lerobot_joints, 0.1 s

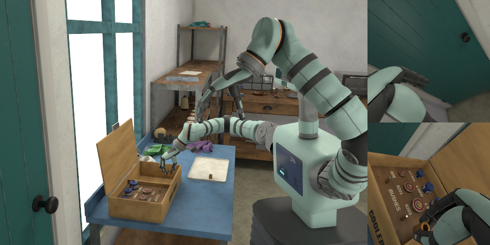R joints 32 81 -21 119 83 -78 65, 490 -340 142, 0 0 -100, 100 6 0, 10, tips 13 26 104, 18 49 105, 3 49 106. L joints 141 79 -78 81 145 -126 78, 466 289 568, 0 0 -100, -100 0 0, 81, tips 13 10 103, 18 -89 104, 3 -90 105. Torso joints 221. Base. Camera 683 955 758, -19 -94 -28, -98 19 3
{"right_j1.pos": 32.5, "right_j2.pos": 81.2, "right_j3.pos": -20.8, "right_j4.pos": 119.2, "right_j5.pos": 82.9, "right_j6.pos": -78.4, "right_j7.pos": 64.8, "right_grip.pos": 13, "right_thumb_x.pos": 13.2, "right_thumb_y.pos": 26.0, "right_thumb_z.pos": 104.1, "right_index_x.pos": 17.6, "right_index_y.pos": 49.5, "right_index_z.pos": 105.4, "right_middle_x.pos": 3.2, "right_middle_y.pos": 48.6, "right_middle_z.pos": 106.0, "left_j1.pos": 140.5, "left_j2.pos": 79.4, "left_j3.pos": -78.1, "left_j4.pos": 80.5, "left_j5.pos": 145.1, "left_j6.pos": -125.9, "left_j7.pos": 78.0, "left_grip.pos": 100, "left_thumb_x.pos": 12.7, "left_thumb_y.pos": 10.3, "left_thumb_z.pos": 103.3, "left_index_x.pos": 17.8, "left_index_y.pos": -89.0, "left_index_z.pos": 104.3, "left_middle_x.pos": 3.5, "left_middle_y.pos": -89.5, "left_middle_z.pos": 105.3, "t1.pos": 220.9, "forward.pos": 0.0, "left.pos": 0.0, "turn_left.pos": 0.0}

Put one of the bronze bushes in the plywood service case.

{"right_j1.pos": 40.9, "right_j2.pos": 73.5, "right_j3.pos": -25.8, "right_j4.pos": 114.9, "right_j5.pos": 83.7, "right_j6.pos": -81.3, "right_j7.pos": 58.7, "right_grip.pos": 0, "right_thumb_x.pos": 14.0, "right_thumb_y.pos": 36.8, "right_thumb_z.pos": 101.0, "right_index_x.pos": 17.2, "right_index_y.pos": 42.8, "right_index_z.pos": 102.6, "right_middle_x.pos": 3.6, "right_middle_y.pos": 44.1, "right_middle_z.pos": 103.9, "left_j1.pos": 140.6, "left_j2.pos": 79.5, "left_j3.pos": -78.1, "left_j4.pos": 80.6, "left_j5.pos": 145.1, "left_j6.pos": -126.0, "left_j7.pos": 78.0, "left_grip.pos": 100, "left_thumb_x.pos": 12.7, "left_thumb_y.pos": 10.3, "left_thumb_z.pos": 103.3, "left_index_x.pos": 17.8, "left_index_y.pos": -89.0, "left_index_z.pos": 104.3, "left_middle_x.pos": 3.5, "left_middle_y.pos": -89.5, "left_middle_z.pos": 105.3, "t1.pos": 221.0, "forward.pos": 0.1, "left.pos": 0.1, "turn_left.pos": 0.0}
